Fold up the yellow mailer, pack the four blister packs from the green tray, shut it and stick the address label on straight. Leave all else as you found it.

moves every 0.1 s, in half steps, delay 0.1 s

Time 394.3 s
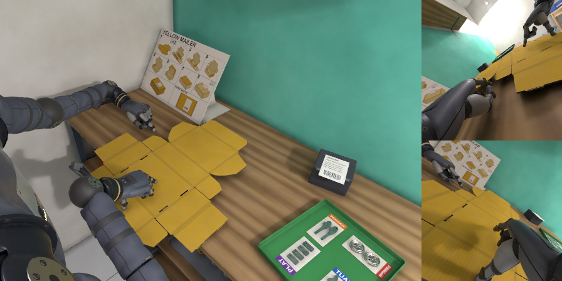C538 R458665398515593533567466566071t515488623i515604624m506544575r490541567l478539559e489651309 L448668484543587475424550543000t533422594i529390622m505460564r490462559l478462554e384623438

R497506495514500485500 L527508486495508493500
L553518471492516488500
R501502502 L564516463492516488500
L559512459494512492500
R500500500 L549508459498508494500
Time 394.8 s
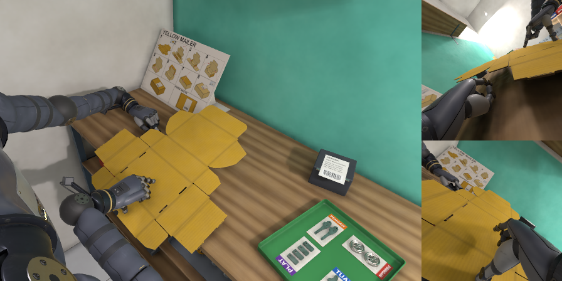C538 R458665398523588541563455563072t515488623i515604624m506544575r490541567l478539559e490651308 L457671478547582468432557546000t533422594i529390622m505460564r490462559l478462554e396620439

L542506459
R501498502496500505500 L532502469
R505494504485500517500 L516500484
R506492505476500526500
R506492505476500529500
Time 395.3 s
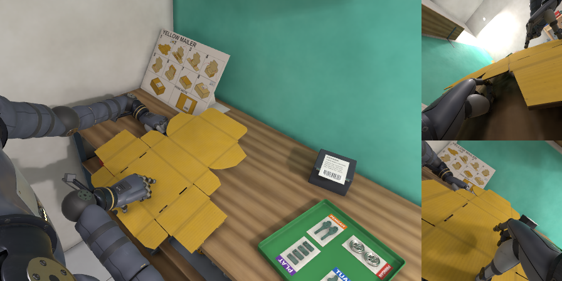C538 R458665398517591537566462565072t515487623i515604624m506544575r490541567l478539559e490651309 L467672469547581466435559548000t533422594i529390622m505460564r490462559l478462554e397627434

R506490505476500529500e500494517
R506490505476498529500
R509490506476498529500
R509492506476500529500e497490524 Li500499499
R506504505480500521500e512484521
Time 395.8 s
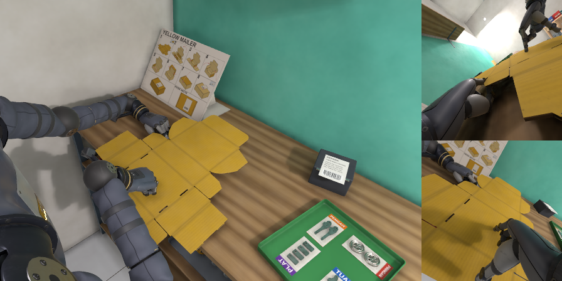C538 R459663398491599514571496570072t515488623i515604624m506544575r490541567l478539559e488649313 L467672469548581466435559548000t533422594i529391622m505460564r490462559l478462554e397627434

R502526503490500510500e518488505
R502536499495500503500e512498492 L492490491499502498500
Ri501501500 L476472480497504495500i500497499
L468468474492510491500
R502522499 L469478480487520485500i502495498
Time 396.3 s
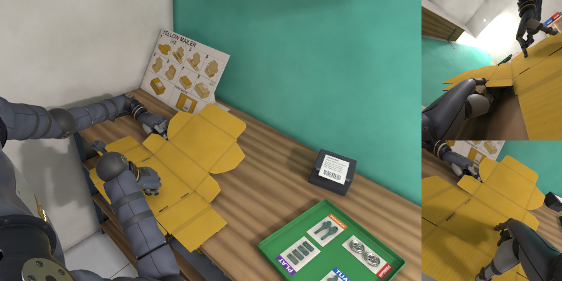C538 R459665399483598508571507570072t515488623i515606624m506544575r490541567l478539559e491647315 L464670467548580465436560548000t533422594i527394622m505460564r490462559l478462554e392630433

L477488484487528485500i503495498
Ri501500500 L484490480490532490500i504495498
L485488474500532500500i504496498
L486484469512526511500i505497499
L487484467522518519500e438522491
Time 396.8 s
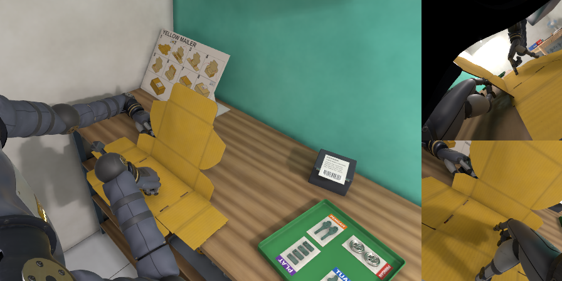C538 R459665399483598509571506570072t515488623i516605624m506544575r490541567l478539559e491647315 L458664460542574448454567558000t533422594i527390621m505460564r490462559l478462554e395627435

L486484469526512521500i504498499
L484486470529506521500i504499499
L485492471531502520500
L488494493527500518500i504499500
Ri499500500 L496496529516496513500
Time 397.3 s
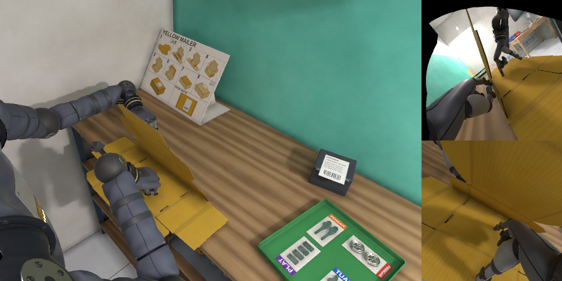C538 R459665399483598509571506570072t515488623i516606623m506544575r490541567l478539559e491647315 L453661454525590465449543574000t533422594i529389620m505460564r490462559l478462554e380629433

Ri499499500 L495498559510494508500
L485502566506494505500
L472504551505490504500i501503501
Ri499499500 L460506523504480502500i501503501
R506518501490502510500 L456504492503472501500
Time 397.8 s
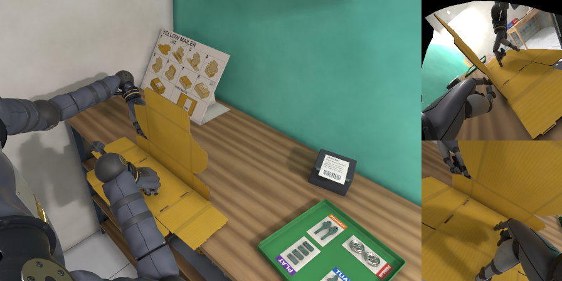C538 R459665399483598509571506570072t515488623i515606623m506544575r490541567l478539559e491647315 L448660466520595476439531573000t532422594i530388621m505460564r490462559l478462554e377625436

R509514503482502517500 L461500468500466500500i501502500
R512512507474500522500e501488519 L476494454500464500500i501501500
R515512507469500526500i500497501e514478527 L490492446500464500500i501500500
R515512507469502529500i501497501e520472530 L509492446499464498500
R513512505467502530500i501496501e522470529 L524494447497464499500i501498499
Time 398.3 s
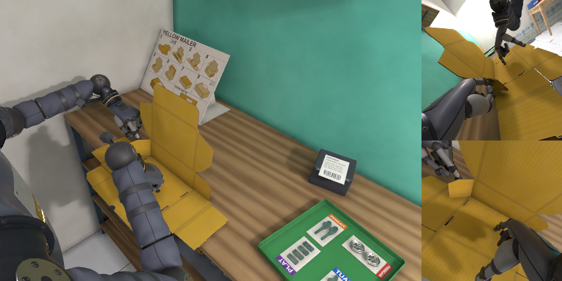C538 R460662400472596498569521569071t515488623i514604624m506544575r490541567l478539559e492644320 L440659458526595484421530553000t533422594i529392622m505460564r490462559l478462554e355627428

R513514505467500530500i501496501e520470525 L538498452498464501500i501497499
R511514505467500530500i501495501e519470524 L549504459500464500500i500497499
R508514502465500531500i501495502e516470523 L554516466499464498500i500497499
R506514501467500533500i500495502e515472521 L556528476499462498500
R504516499470500528500i500494502e510476518 L525516490500472500500i500498499e492506488
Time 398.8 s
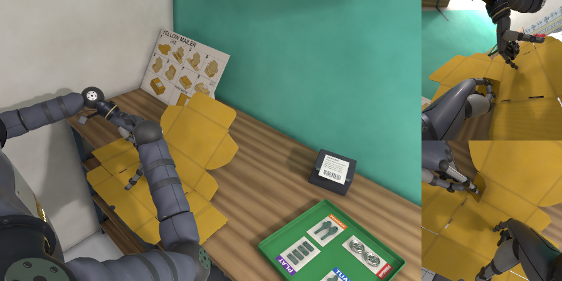C538 R462658402453585478562550561069t515488623i516601625m506544575r490541567l478539559e499634328 L450660445530595493408530523000t532422594i530390621m505460564r490462559l478462554e347630419

R501518497476500521500i500493501e506484513 L469484504501490502500
R497520495479500519500i500494501e503490508 L423468514499496503500
R497516495482500517500e503490508 L406470516494492502500i499501500
R501508497485500513500i500504500e504486509 L408478514490488500500i499501501
R502502499486500512500e504484509 L412482509487484499500i499501501
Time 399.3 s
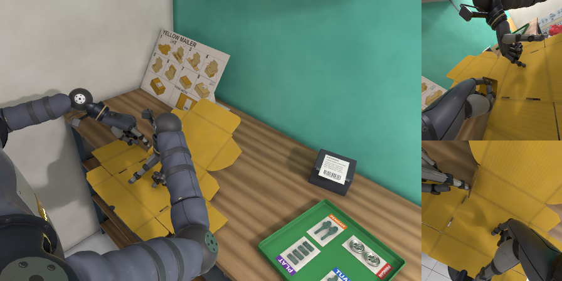C538 R463657403440572466552568552064t515488623i516589627m506544575r490541567l478539559e502628332 L441657446530595496405530508000t533422594i529389621m505460564r490462559l478462554e336625415

R503492501i499506499e508480509 L420482499483482497500
R503478501495502503500i499506499e518472509 L427482485478480493500i500501500
R505478504i499508498e520470508 L434482475477478491500
R509498506i500509498e513478505 L438482472479476490500
R510518508i500508498e510486500 L438482472478476489500
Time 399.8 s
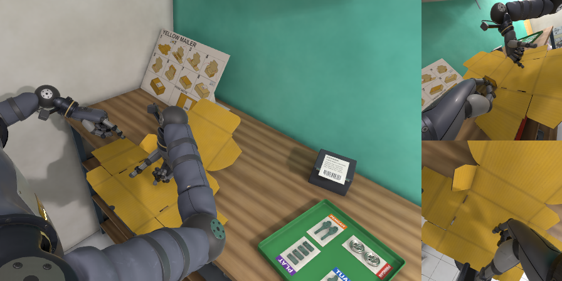C538 R463653403436567462548574547068t515488623i515598626m506544575r490541567l478539559e505621335 L420651444536592486407534486000t533422594i529390621m505460564r490462559l478462554e324625396

R505530504e511490498 L438482472476478490500
R503528501e509494496 L452486479482484491500
Ri501507498 L477496491
R497522495i501511496 L496502501497498499500
Ri501514496
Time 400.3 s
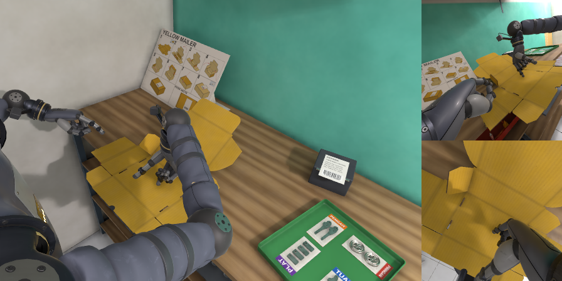C538 R465656405437568463549572549067t515488623i515596627m506544575r490541567l478539559e508618335 L408647438547586479415538465000t533422594i529390621m505460564r490462559l478462554e320627378

Ri501516495
Ri501519494
Ri501520493
Ri501521492
Ri502522491
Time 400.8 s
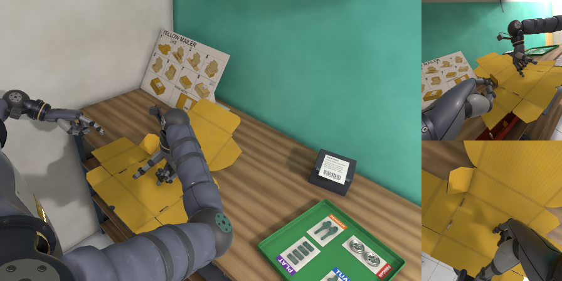C538 R465656405437569464550572549068t515488623i515597626m506544575r490541567l478539559e508618334 L408647438547586479415538464000t533422594i529390621m505460564r490462559l478462554e320627378

Ri502523490 Lt500507508i498500501m500499501
Ri502524490 Lt497528524i493502502m501499503r500500501l501500501
Ri502525489 Lt491556531i490503502m501498507r500499503l501500502
Ri503526488 Lt486577521i490504502r500500503l501499503
Ri503527487 Lt487556509i493503501m500497507r500498505l501500502
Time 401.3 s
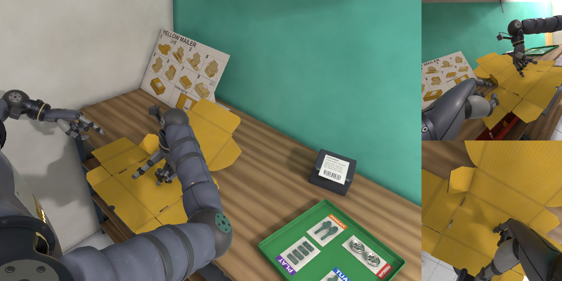C538 R465655405437569463550572549069t515488623i515599626m506544575r490541567l478539559e508618334 L407647438547586479415538464006t530447617i522391623m506459567r490462560l478462555e320627378

Ri503528487 Lt490538497l501500502
Ri503528486 Lt495517496
Ri503529485
Ri504529485 Lr500500501l500499501
Ri504530484
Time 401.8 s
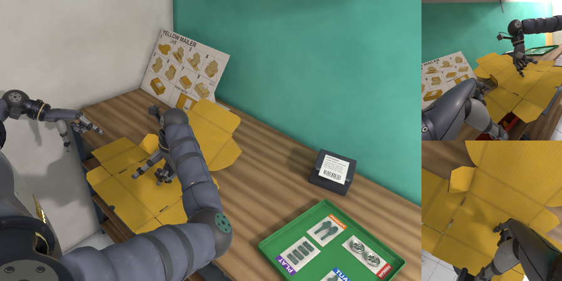C538 R465655405437569463550572549069t515488623i515600625m506544575r490541567l478539559e508618334 L407647438547586479415538464070t515511624i515394624m506456574r490460565l479462558e320627378

Ri504530484
Ll500499501
Ri505530484
Ll500500501
Ri505530483
hold
Ri505531483
hold
hold
hold
Ri506531482
hold
Ri506532482
hold
hold
Ri506532482
Ri506532481
hold
Ri506533481
hold
hold
Ri506532481
hold
hold
hold
hold
hold
hold
hold
hold
hold
hold
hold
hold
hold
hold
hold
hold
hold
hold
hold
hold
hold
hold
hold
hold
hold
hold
Ri507532481
hold
hold
hold
hold
hold
hold
hold
Ri506532481
hold
hold
hold
hold
hold
hold
hold
hold
hold
hold
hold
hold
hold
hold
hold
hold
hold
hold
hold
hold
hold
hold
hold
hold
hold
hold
Ri505532481
hold
hold
hold
hold
hold
hold
hold
hold
hold
hold
Ri506532481
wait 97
Ri505532481
hold
hold
hold
hold
hold
hold
hold
hold
hold
Ri506532481
hold
hold
hold
hold
hold
Le495492503
Le479466512
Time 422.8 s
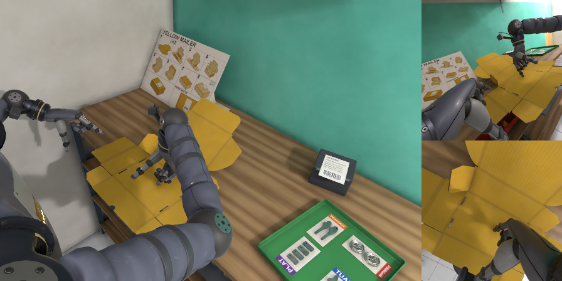C538 R465655404437568463550572549070t515488623i515602625m506544575r490541567l478539559e508618335 L407647438547586479415538464072t515512623i515394624m506456574r490460566l479461560e320627378

Le466440521
Le465430524
Le471432525
Le476434526
Le481436525
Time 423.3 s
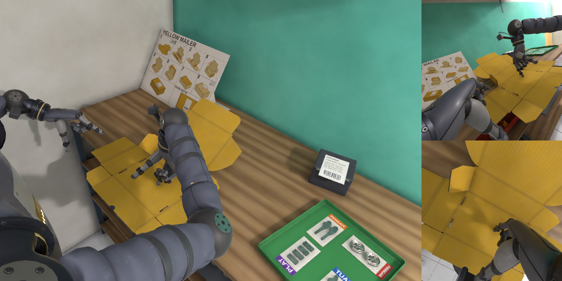C538 R465655404437568463550572549070t515488623i515602625m506544575r490541567l478539559e508618335 L407647438547586479414538465072t515512623i515394624m506456574r490460566l479461560e312612383

L504502499499500496500
L505500482505498482500e505540448
L508498466511496470500e525596398
L511498456512496465500e545614382
L513500455512496465500e554596388
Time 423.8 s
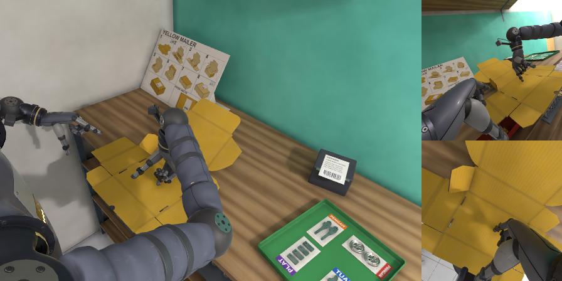C538 R464655404437568463550572549070t515488623i515602625m506544575r490541567l478539559e508618335 L409646432560579485422553466072t515512623i515394624m506456574r490460566l479461560e315621369

L512500458512496465500e555570400
L512500458511498463500e557554410
L512500458511498463500
L512502458511496466500
L512502458511496466500
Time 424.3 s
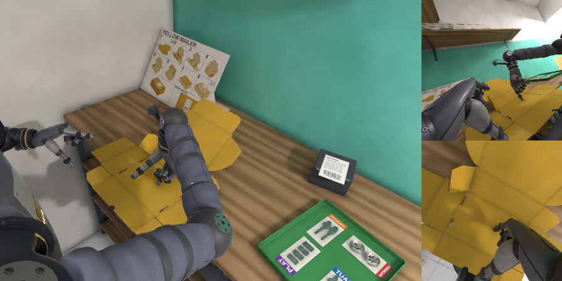C538 R464655404437568463550572549070t515488623i515602625m506544575r490541567l478539559e508618335 L412644420581558495443577471072t515512623i515394624m506456574r490460566l479461560e328634348

L513504459511498466500
L515514458512500468500
L520532455512500472500
L527560450513502477500
L533578456513504484500e549520486
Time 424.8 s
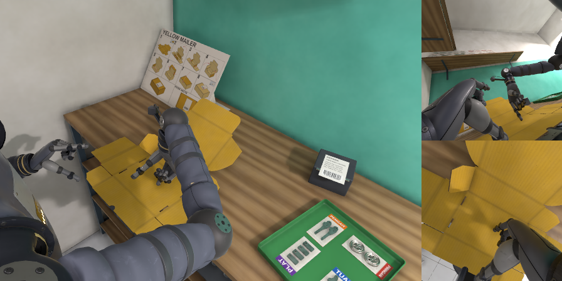C538 R464655404437568463550572549070t515488623i515602625m506544575r490541567l478539559e508618335 L416646407595531503471593480072t515512623i515394624m506456574r490460566l479461560e346641331

L540576485507504493500e534526511
L546560514502502499500e526530528
L551530540
L548498545
L524464525
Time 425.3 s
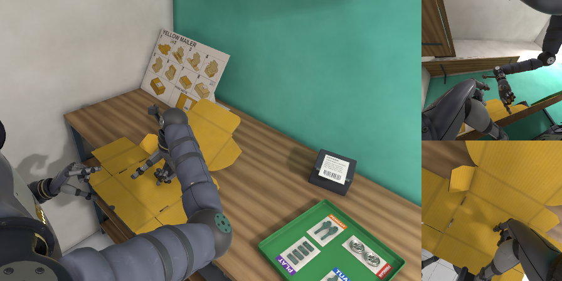C538 R464655404437568463550572549070t515488623i515602625m506544575r490541567l478539559e508618335 L426661404598522503479597487072t515512623i515394624m506456574r490460566l479461560e356648333

L503442505498500504500
L505442507493498507500
L514452517485496513500
L521464527477494520500t499495502e464486508
L525476529474494525500t499494502
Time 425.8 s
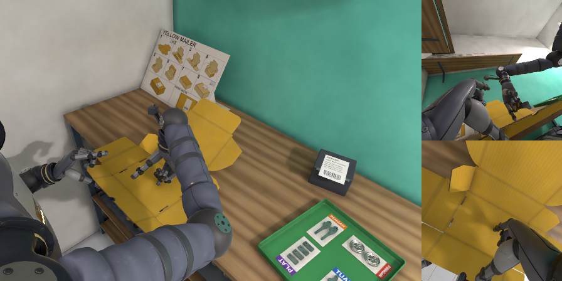C538 R464655404437569463550572549071t515488623i516603625m506544575r490541567l478539559e508618335 L430648408596528502473595481076t516516622i515394624m506456574r490460566l479461560e354647333

Ri505531482 L529484531475494527500t499492503
Ri505531482 L528488534475494527500t500492503
L529490536473494528500t500491503
L530494537472492526500
L530498537474492525500t499492502
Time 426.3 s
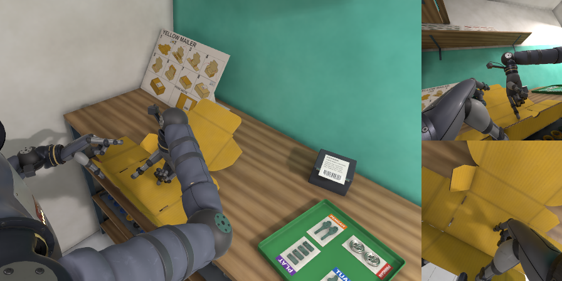C538 R464655404437569463550572549071t515488623i516603625m506544575r490541567l478539559e508618335 L437644416585553496451575456073t515514623i515394624m506456574r490460566l479461560e336642349

L532500536474492525500e447474614
Ri504530482 L537502540474494525500e489500597
R503528501495498503500 L540506545477494523500
R498532494504498495500i504529483e509502489 L535510544484494516500
R492536488513498484500e523498480 L530512537
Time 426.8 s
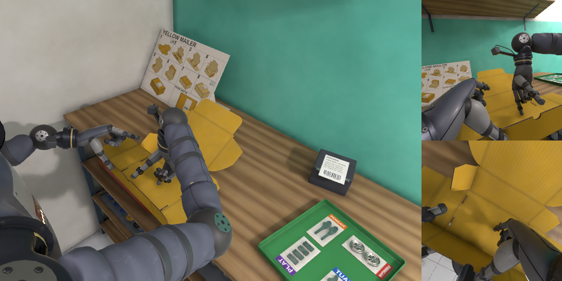C538 R464655404438569464550571549071t515488623i515604624m506544575r490541567l478539559e508618335 L444644423573567488440554441072t514513622i515394624m506456574r490460566l479461560e332642370

R487538485520496479500e520504476 L527516532
R484540484520496479500i504527484 L522518529498498501500t500493502
R489538488513498484500 L496510515
R497536492509500489500i504514490 L466502504
R498532494509500492500i502507495 L446504513t499498501
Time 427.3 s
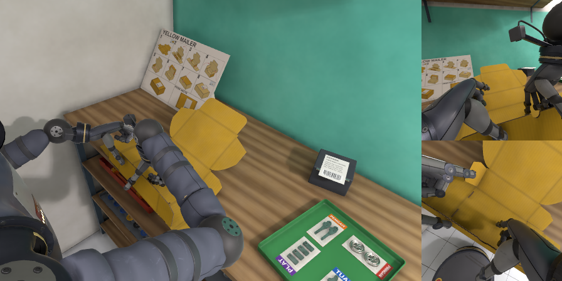C538 R461659402457588480562545564081t515488623i518624615m506544575r490541567l478539559e513618329 L447646430571569487440550438067t516508624i515394624m506456574r490460566l479461560e335643375

R496528491507500493500i500499500 L440510526t499499500
R494524492506500491500i499495503 L448514533t499500500
R495522493504500492500i499491505 L464512536t500503499
R497518495501500497500i498488507 L504506534t500505499
R499516496t499505502i497484508 L544500528
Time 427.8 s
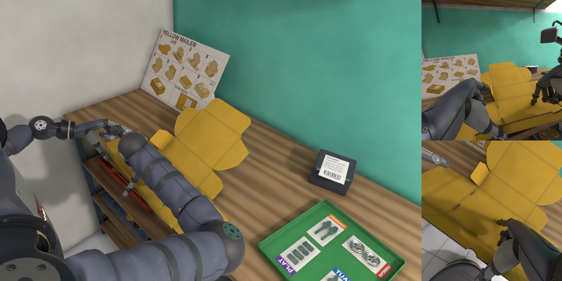C538 R460662401467594491566531568086t516484622i519625614m506544575r490541567l478539559e514619328 L435648436571569487440550437067t515508624i515394624m506456574r490460566l479461560e328637375

Rt499506502i497483508 L564496512t500502499
Ri497481508 L566492491t501500500
Rt500501500i496480508 L557488466t502497501
Rt500499500i496479508 L544486448t503494502
Ri497480507 L526490439t503493503
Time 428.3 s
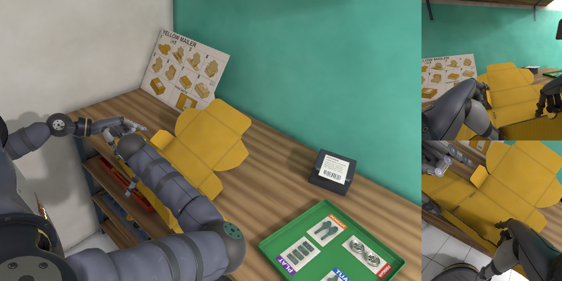C538 R461662402468595493567528569075t515489623i517614620m506544575r490541567l478539559e514619328 L448647436571569487439549438077t513518621i515394624m506456574r490460566l479461560e335642384

R493518490493500507500i497479507 L509494446t503493503
R495518489496502512500i497477507 L495492496t502494502e507508488
R495520489501504516500i497479506 L486484551498500504500t502494502e506500534
R496522491504506519500i498480505 L483482553494500516500t500494502e501490558
R496522491505506521500i498481505 L481482525492500527500e490476563
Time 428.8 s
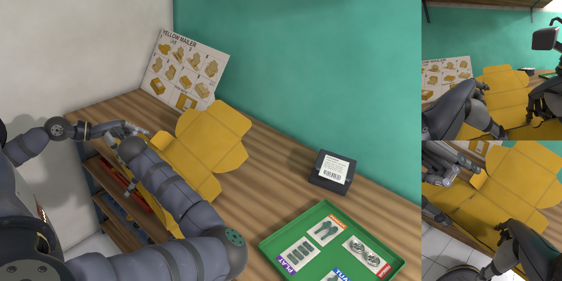C538 R461661401465594497567527569073t515488623i515607623m506544575r490541567l478539559e515620325 L450643431570570487439549437073t518514623i515394624m506456574r490460566l479461560e338645380

R495522486503506522500 L480482506490498531500t497495501e488472564
R495524486502506521500 L483484500489498534500
R495524489502506521500i499483504 L490494490488498535500t498503499
R495524489503504522500 L502502482488498535500t499505499
R495524489505504521500i499484504 L511510470489500534500
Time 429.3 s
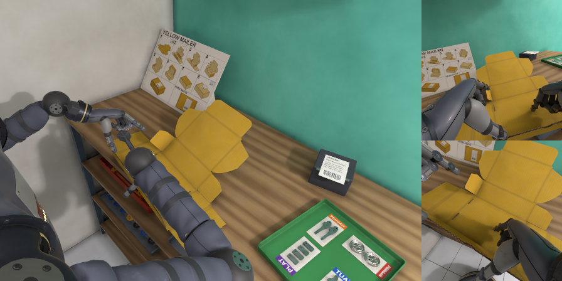C538 R462661401454588510567527569073t516487623i515604624m506544575r490541567l478539559e517625316 L444640433548585480430523433067t516508624i515394624m506456574r490460566l479461560e337639397

R495526489505504521500t499502501e492534460 L517518464488500532500
R494524492503504522500 L520522462487498533500
R494524492502504521500t498503501i498487503 L520522462488498535500
R497526492504504519500t497504501i497490502 L520522462489500534500
R499526491506504520500i497492501 L520522462489500534500
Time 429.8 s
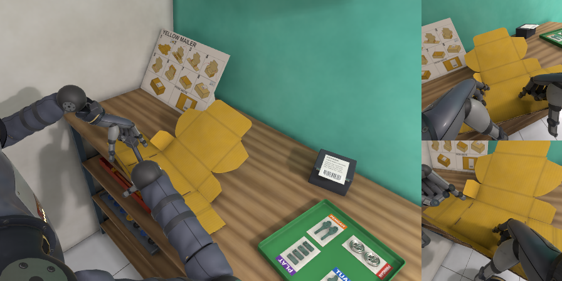C538 R461661401444580522567528569071t517486622i516599626m506544575r490541567l478539559e517631307 L447645422520593470428493431071t515512623i515394624m506456574r490460566l479461560e348635416

R496526491506504520500t496504501i496494501 L522522461488500532500
R497526492504504519500i496495501 L521520464490498531500e579506531
R500526493500502514500i496499500 L514512478492500520500e551498521
Rt494504501i496500500
Ri496501499 L501502502498500501500
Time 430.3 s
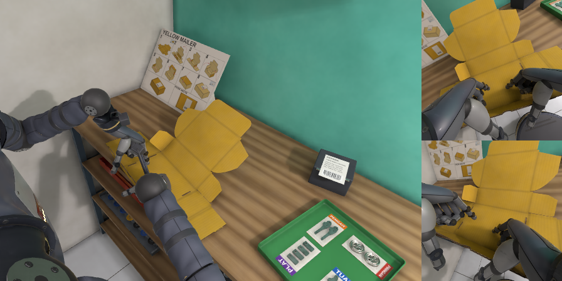C538 R461661400437570532567529568069t518487623i516598626m506544575r490541567l478539559e516636299 L451650413495592462434468432071t515512623i515394624m506456574r490460566l479461560e366635425

Rt493505501i496502499
R502526496t493505501i496503498
R502524499495500503500t493505501i496503498 L501500504501500497500
R495510503491508501500t493504501i496504498 L491492518504504485500
R490494510486514497500i496506497 L478484532507506471500
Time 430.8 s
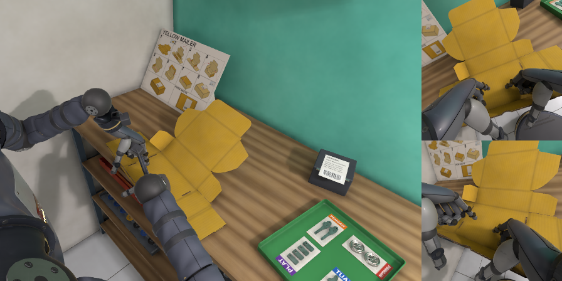C538 R460661400437570532567529568069t516488623i516599626m506544575r490541567l478539559e515636300 L451650413495592461434468432071t515512623i515394624m506456574r490460566l479461560e366635425

R487484513485512493500i496507497 L472482536510506464500
R487480513486508490500i497507497 L469480536510506462500
R494484509483502490500t502499500i502505499 L469480533510508462500e405484436
R499492506482496488500t504497499 L472480534510508464500e424500424
R502496506481492486500t505496499i503502500 L473482535510506464500
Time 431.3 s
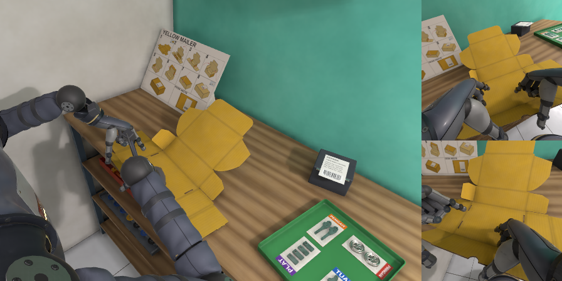C538 R458658403446580526575532557069t511491624i513605624m506544575r490541567l478539559e512633314 L444644423525592469423499436071t515512623i515394624m506456574r490460566l479461560e337629411

R502498506480490485500 L470484538510506464500
R500498507480490485500e498468547 L469484536508506463500
R500498507480492485500 L469484536510506462500
R502500506481492484500 L472484536511506463500
R502500506483492485500 L473486535510506464500
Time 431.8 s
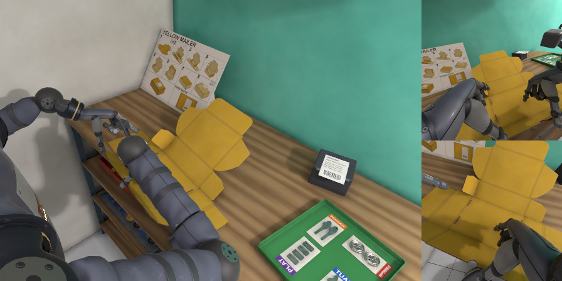C538 R459658404455589508575532558072t515488623i515605624m506544575r490541567l478539559e511626324 L438639432551582474424528441071t515512623i515394624m506456574r490460566l479461560e328632394

R505506507485494489500 L477498533507506468500
R508514509486494490500 L479516529506504477500
R507526507 L486542522504502488500
R505536504 L496560515
R503528501t500502501 L518550516
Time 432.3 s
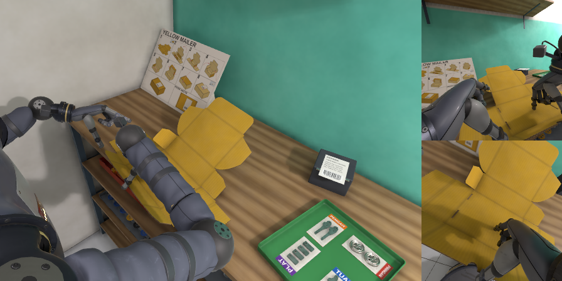C538 R460660405464593494575532558074t515486622i515605624m506544575r490541567l478539559e508622331 L432641440568569477432549446071t515512623i515394624m506456574r490460566l479461560e331638383

R504526499t500504502 L542534522500500500500
Rt500505502i501501500 L554518533
Rt500505502 L558508538
Rt499505501i504497501 L563502525t501489504
Ri505494503 L569500506t502484506
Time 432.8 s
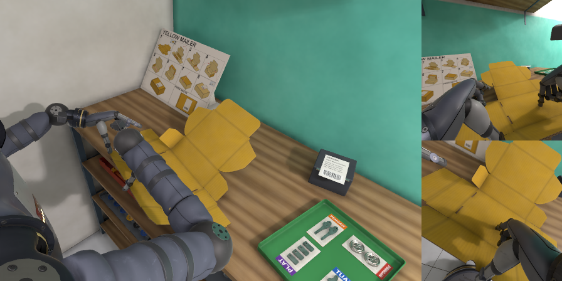C538 R461661406467595497576528558075t516487623i512610621m506544575r490541567l478539559e508623330 L441648447568570476431549447083t514524618i515394624m506456574r490460566l479461560e338642391

Rt499500500i506490505 L568498483t506482507
Rt500497499i508485507 L564494466t511480508
Ri508482508 L551492451t516478509
Ri508480509 L536492446t510476508
Rt500499500i507478509 L520500440t507475508
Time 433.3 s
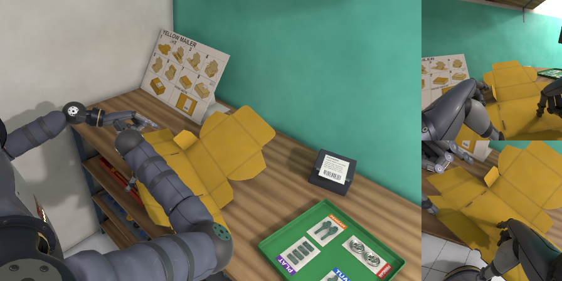C538 R462662405468595497577528557077t515488623i514616619m506544575r490541567l478539559e509623330 L455645440566571476430548448073t517514623i515394624m506456574r490460566l479461560e343644396

Ri506477509 L501498451t499500500
Ri505478507 L487492509t495510497
Ri504480506 L478490571t495512497
R490518500i502482505 L460494590499500503500
R492512498 L444498577501500509500
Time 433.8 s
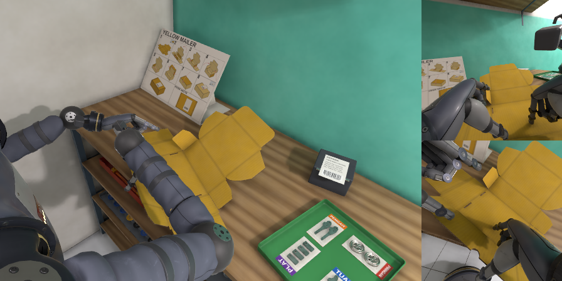C538 R462661406468595498577527558073t515487623i519606624m506544575r490541567l478539559e509623330 L455644439568569477432550447068t516509624i515394624m506456574r490460566l479461560e342643395

R489498495i501484504 L452500554504502519500
R491480494i501488503 L471500539506502530500t499501500
R497466499i498498500e506482508 L482500534509502538500
R503458501i496512497 L484500533507502539500
R502458499i496515496 L484500533507502539500
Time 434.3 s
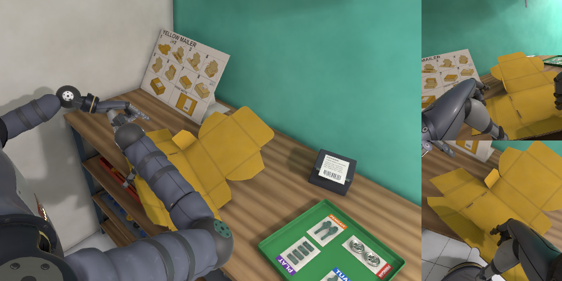C538 R461656405465594495575531558064t515488623i519589628m506544575r490541567l478539559e509619332 L443644455549585480420534450072t515512623i515394624m506456574r490460566l479461560e336628411

R504460495i497514496e516468509 L485502532509502538500
R535470476499496496500e543456485 L494504523508502533500
R570480454499492491500e561466454 L506508515507502532500
R589484442499490488500e564478434 L514508510506502530500
R592488440499488488500e560480428 L515508507506502530500
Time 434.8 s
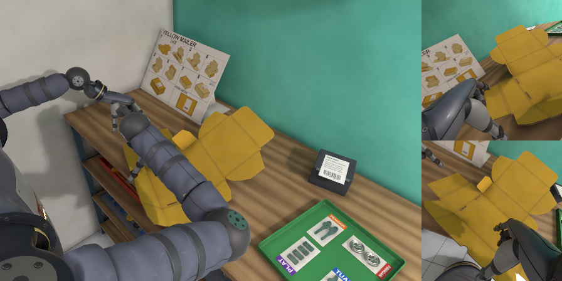C538 R471648399469595493574529561072t515488623i515605624m506544575r490541567l478539559e521611325 L440646462519597485412510453072t515512623i515394624m506456574r490460566l479461560e340614426

R591490445499488488500 L511508509506502530500
R591496450498488487500 L511510512506500530500
R594510460497486485500 L512512511508500529500
R596526471497486485500 L513514508506502527500
R583538480498488487500 L508526504504502519500
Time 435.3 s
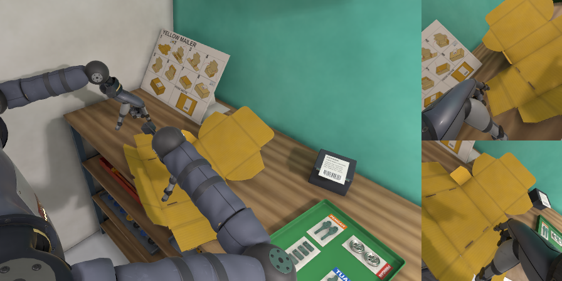C538 R494647386481598489570521568072t515488623i515605624m506544575r490541567l478539559e531608308 L442649465494599490412490454072t515512623i515394624m506456574r490460566l479461560e349612434

R562542484499490491500 L504540502
R532528490498494494500 L500530500501500502500
R509512496
hold
L500500500
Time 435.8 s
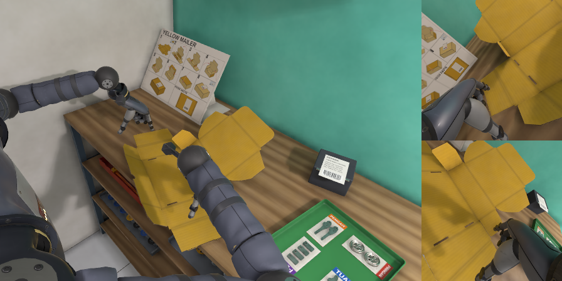C538 R508655383489598487566517573072t515488623i515605624m506544575r490541567l478539559e534608298 L443655466485599492413483454072t515512623i515394624m506456574r490460566l479461560e354615435

R500500500502504499500 L507500503500502500500
R506500491502514499500 L537502511500510500500
R512502482501522502500 L571502519500518500500
R517504479501526502500 L588502522500522500500
R515510480500526500500 L587504521500524500500
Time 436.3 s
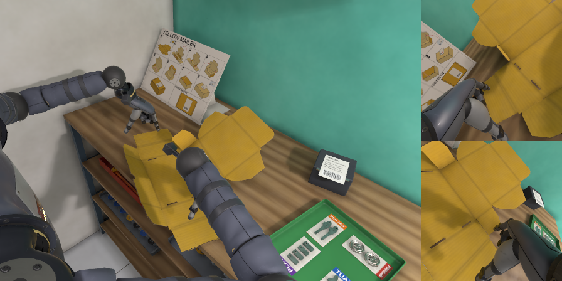C538 R509655381488599489573516567072t515488623i515605624m506544575r490541567l478539559e534609297 L451655468484599493410483460072t515512623i515394624m506456574r490460566l479461560e363619436

R505524487500516500500 L566518515502518499500
R497538495 L540532509502512499500
R494538499 L518540502
R494530499 L503536498
R488516496 L487524492
